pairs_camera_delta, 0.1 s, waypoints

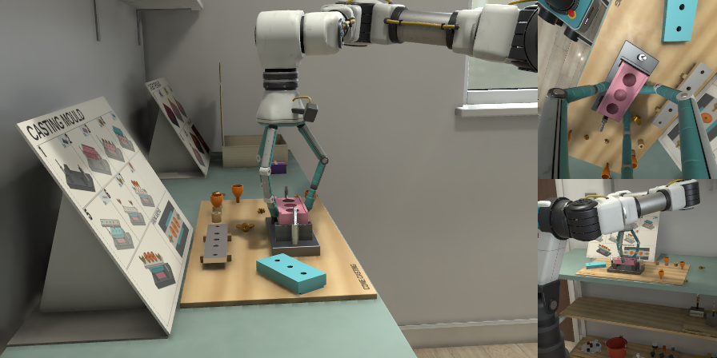R 25 47 979, 2 98 22, -100 4 -6, 56, tips 0 -41 199, 24 15 199, -29 16 199. Base. Camera 334, -2 -98 -22

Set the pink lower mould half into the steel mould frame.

position x=+1 y=+7 z=+2 grip=-15 thumb thumb_x=+0 thumb_y=+10 thumb_z=-1 index index_x=-3 index_y=-8 index_z=-1 middle middle_x=+2 middle_y=-5 middle_z=-1 | base forward=+0 left=+0 turn_left=+0.0
